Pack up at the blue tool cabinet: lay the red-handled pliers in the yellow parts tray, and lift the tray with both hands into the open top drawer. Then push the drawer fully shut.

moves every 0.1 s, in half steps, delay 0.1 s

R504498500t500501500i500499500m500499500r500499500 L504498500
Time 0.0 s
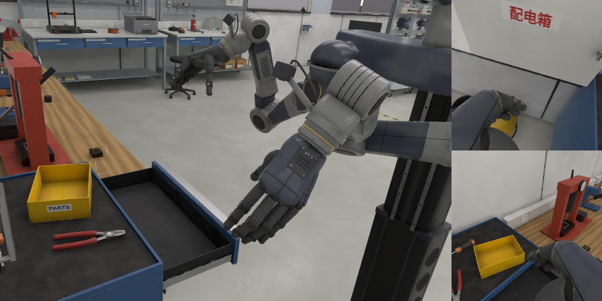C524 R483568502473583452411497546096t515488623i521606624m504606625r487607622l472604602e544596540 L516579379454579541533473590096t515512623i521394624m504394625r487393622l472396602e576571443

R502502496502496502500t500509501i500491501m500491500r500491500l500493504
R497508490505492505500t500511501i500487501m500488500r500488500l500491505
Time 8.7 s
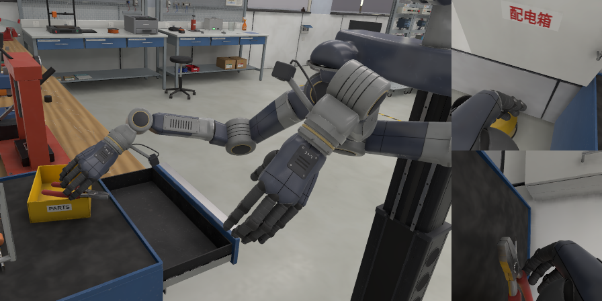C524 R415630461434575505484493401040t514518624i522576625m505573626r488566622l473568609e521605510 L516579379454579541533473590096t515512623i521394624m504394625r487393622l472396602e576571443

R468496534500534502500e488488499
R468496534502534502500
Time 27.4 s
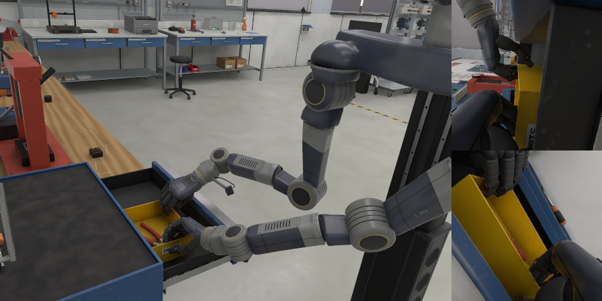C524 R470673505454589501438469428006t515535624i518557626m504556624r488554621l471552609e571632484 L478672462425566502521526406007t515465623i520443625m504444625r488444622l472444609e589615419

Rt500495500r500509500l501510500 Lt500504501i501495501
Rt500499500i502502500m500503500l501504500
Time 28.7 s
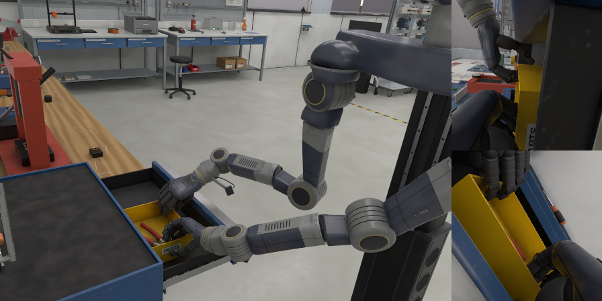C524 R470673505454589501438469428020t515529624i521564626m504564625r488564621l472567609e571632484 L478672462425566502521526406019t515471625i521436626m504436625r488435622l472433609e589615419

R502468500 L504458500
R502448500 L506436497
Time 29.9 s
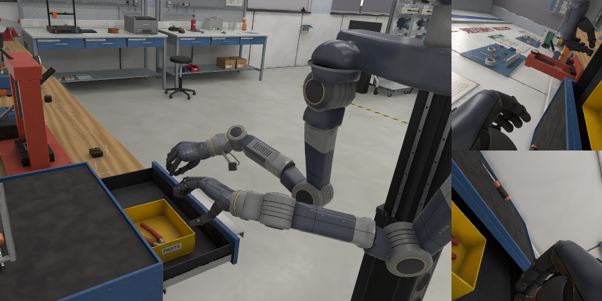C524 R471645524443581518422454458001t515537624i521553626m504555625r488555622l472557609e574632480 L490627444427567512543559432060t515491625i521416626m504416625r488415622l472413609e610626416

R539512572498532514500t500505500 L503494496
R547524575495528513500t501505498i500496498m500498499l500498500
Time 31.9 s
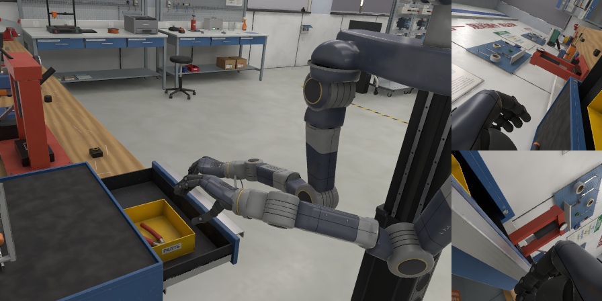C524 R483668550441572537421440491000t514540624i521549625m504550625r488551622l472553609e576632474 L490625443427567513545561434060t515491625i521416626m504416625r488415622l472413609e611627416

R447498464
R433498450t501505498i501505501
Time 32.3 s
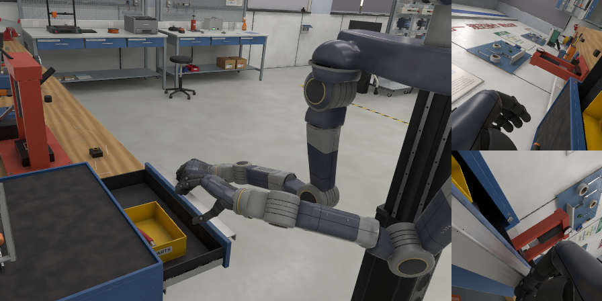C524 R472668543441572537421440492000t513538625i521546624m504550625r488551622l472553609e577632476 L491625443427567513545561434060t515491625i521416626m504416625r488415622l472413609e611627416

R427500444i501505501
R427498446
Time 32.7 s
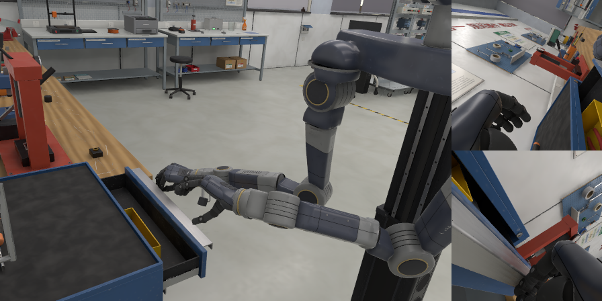C524 R456668532442572537420440492000t513538624i521546624m504550625r488551622l472553609e574632481 L491625443427567513545561434060t515491625i521416626m504416625r488415622l472413609e611627416

R429498448
R436498451i501505501
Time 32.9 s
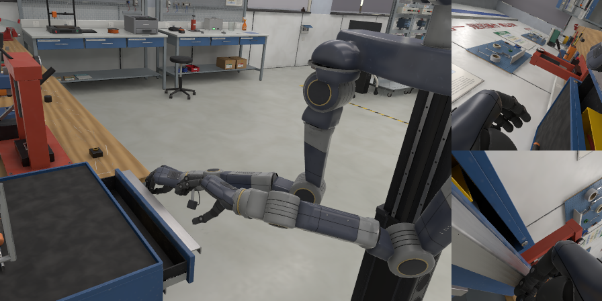C524 R448668527442572537420440492000t513538624i521546624m504550625r488551622l472553609e570632485 L491625443427567513545561434060t515491625i521416626m504416625r488415622l472413609e611627416

R442498457i501505501
R453498463i501505501
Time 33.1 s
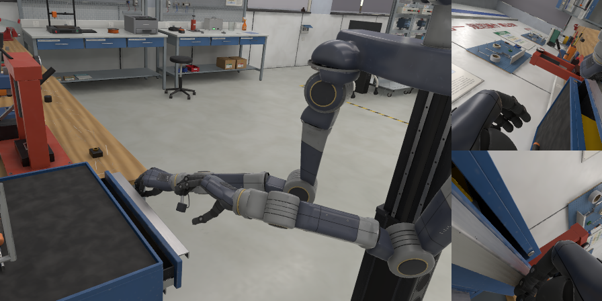C524 R441668522442573537420440492000t513538624i521546624m504550625r488551622l472553609e565632485 L490625443427567513545561434060t515491625i521416626m504416625r488415622l472413609e611627416

R464496470i501505501
R473496477i501504501
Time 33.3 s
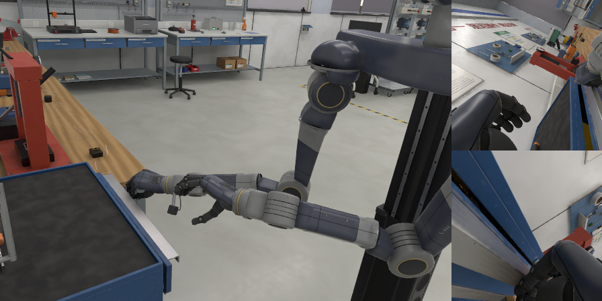C524 R436668518442572537420440492000t513538624i521547624m504550625r488551622l472553609e560631481 L490625443427567513545561434060t515491625i521416626m504416625r488415622l472413609e611627416

R478496483
R484496486
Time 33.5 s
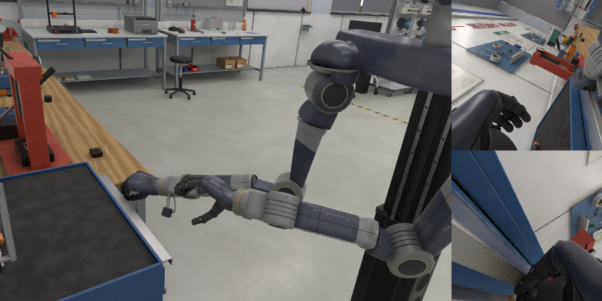C524 R432668515442572537420440492000t513539624i522547625m504550625r488551622l472553609e556631478 L490625443427568513545561434060t515491625i521416626m504416625r488415622l472413609e612627416

R493498491i500503500
R498498496i500503500
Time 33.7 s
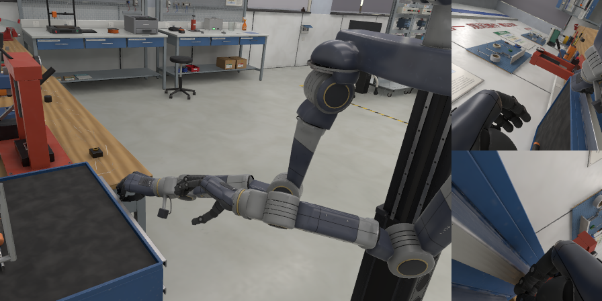C524 R430668513442572537420440492000t513539624i522548625m504550625r488551622l472553609e554630476 L490625443427567513545561434060t515491625i521416626m504416625r488415622l472413609e612627416

hold
hold
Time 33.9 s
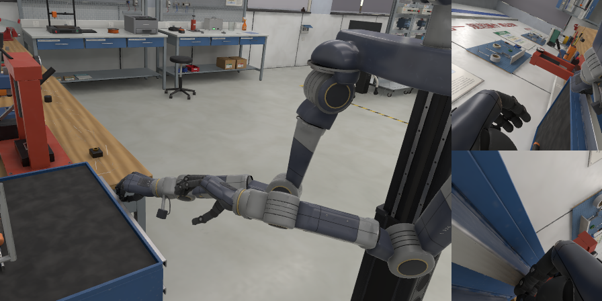C524 R430668513442572537420440492000t513539624i521547624m504550625r488551622l472553609e553630476 L491625443427567513545561434060t515491625i521416626m504416625r488415622l472413609e612627416

hold
R513494508t501502499i501506501m500501500r500501500l500501500
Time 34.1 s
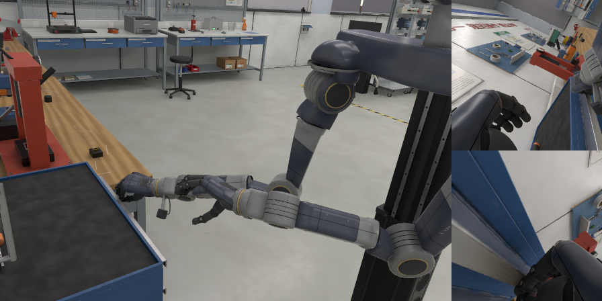C524 R430668513442572537420440492000t513539624i521547624m504550625r488551622l472553609e553630476 L491625443427567513545561434060t515491625i521416626m504416625r488415622l472413609e612627416

R528490519t501494500i502514503m500509501r499509501l499507501
R540488527t500483500i503523502m500517501r500517501l499515501
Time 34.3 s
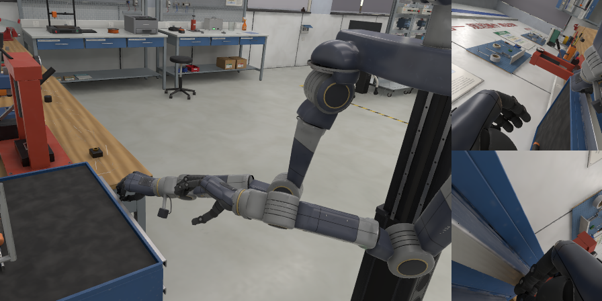C524 R431667514442572537420440492000t513539624i522549625m504550625r488551622l472553609e554630477 L490625443427568513545561434060t515491625i521416626m504416625r488415622l472413609e612627416

R544486529t501478500i501527501m500520500r500521500l500518500
R544486529t500483500i500519499m500513499r501513499l501516499
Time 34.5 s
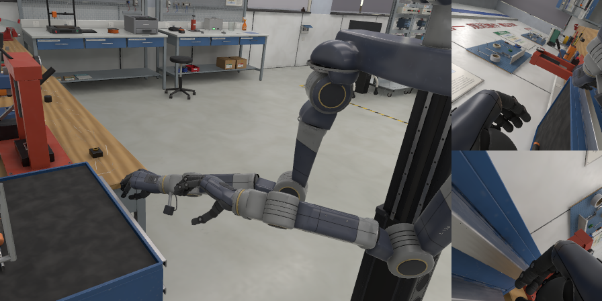C524 R435666517442572537421440492016t513530624i523562628m504561626r487562623l471562610e559631481 L490625443427568513545561434060t515491625i521416626m504416625r488415622l472413609e612627416

R548486528t501492500i498510498m500510500r500509499l500510499e540504513
R559484535i499502499l500506499
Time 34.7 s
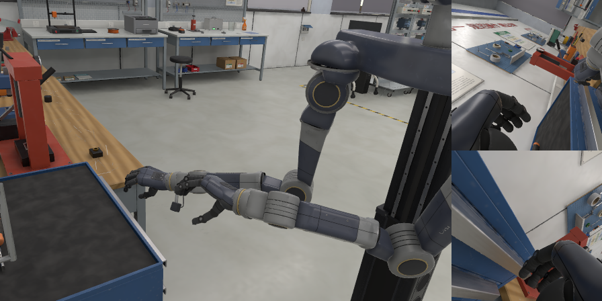C524 R440665521441572538421439492039t514518624i523575627m504570625r488571622l472573610e564632485 L491625443427567513545561434060t515491625i521416626m504416625r488415622l472413609e612627416

R572480544t501500500i499500499
R565484540
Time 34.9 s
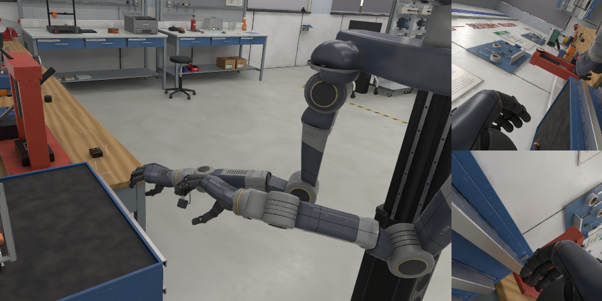C524 R445663524441572537421439491042t514518624i522576626m504574625r487574621l472576609e568632484 L490625443427568513545561434060t515491625i521416626m504416625r488415622l472413609e612627416

R539490525t500501500
R518494512
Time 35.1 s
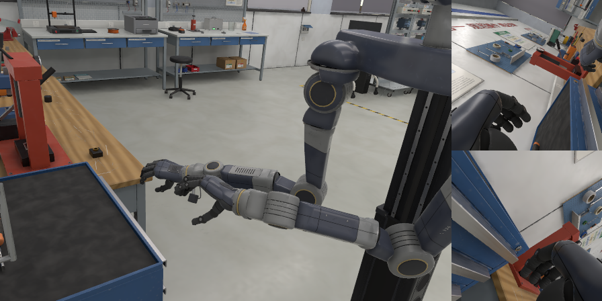C524 R452662528441572537421440492042t514518624i522575625m504574626r487575621l472577609e572632482 L490625443427567513545561434060t515491625i521416626m504416625r488415622l472413609e612627416

R506498503t501501501i499499500
hold
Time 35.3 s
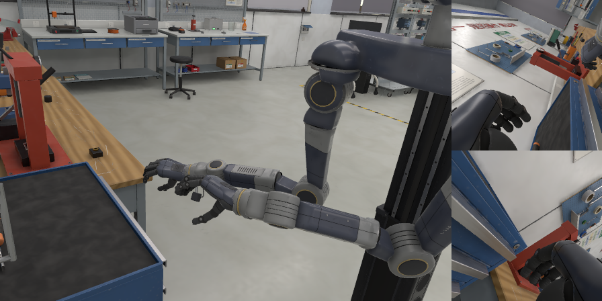C524 R453661529441572537421440492041t514518624i522575625m504574626r487575621l472577609e573632481 L491625443427567513545561434060t515491625i521416626m504416625r488415622l472413609e612627416

hold
Rt500501500
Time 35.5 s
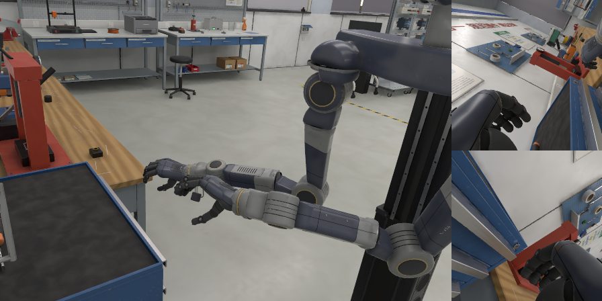C524 R453662529442572537420440492040t515519625i521574625m504574626r487575621l472577609e573632481 L490625443427568513545561434060t515491625i521416626m504416625r488415622l472413609e611627416

hold
hold
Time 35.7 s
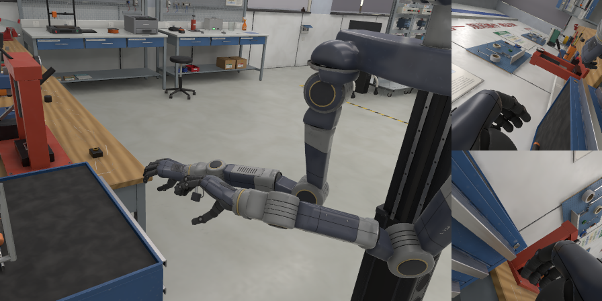C524 R453662529442572537420440492040t515519625i521574625m504574626r487575621l472577609e573632481 L490625443427567513545561434060t515491625i521416626m504416625r488415622l472413609e611627416

hold
hold
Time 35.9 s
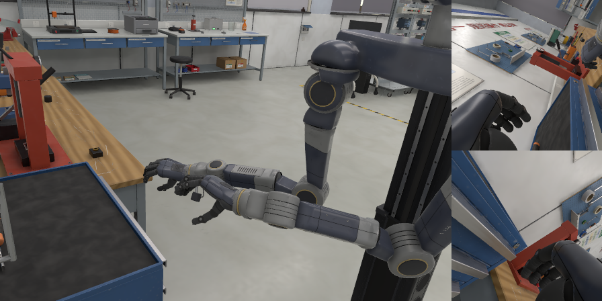C524 R453662529442572537421440492040t515519625i521574625m504574626r487575621l472577609e573632481 L490625443427567513545561434060t515491625i521416626m504416625r488415622l472413609e612627416

hold
hold
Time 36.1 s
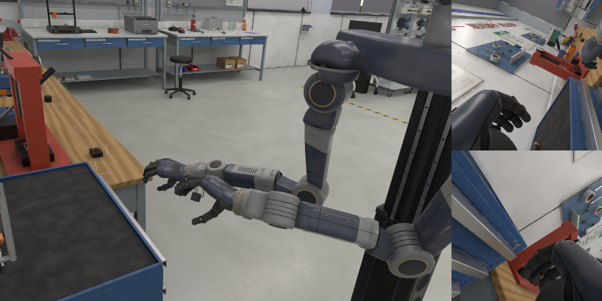C524 R453662529442572537420440492040t515519625i521574625m504574626r487575621l472577609e573632481 L490625443427567513545561434060t515491625i521416626m504416625r488415622l472413609e612627416

hold
hold
hold
R502498500
done
